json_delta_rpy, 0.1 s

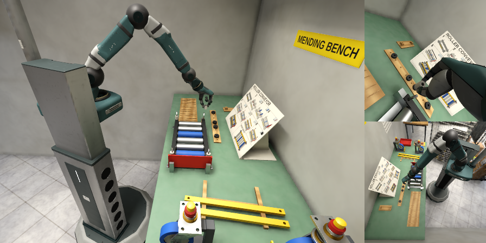R 442 -464 160, 3 -3 -100, 61 -79 4, 6, tips 15 31 124, 16 60 125, 6 45 63. Base. Camera -548 -728 654, 79 33 -52, 40 -92 2

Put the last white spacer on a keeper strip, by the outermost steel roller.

{"arm": {"position": {"x": -3.8, "y": 1.0, "z": -4.0}, "rotation": {"roll": -0.1, "pitch": 0.0, "yaw": -0.4}, "grip": 0.00}}
